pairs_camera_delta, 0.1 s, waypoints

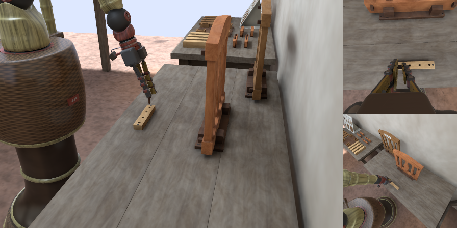R -86 -86 1147, 34 86 37, -24 47 -85, 12. Base. Camera 553, -2 -88 -47

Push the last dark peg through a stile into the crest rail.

position x=+1 y=-1 z=-1 rotation rx=-1.0 ry=-0.8 rz=-0.6 grip=-12 | base forward=+0 left=-1 turn_left=+0.0
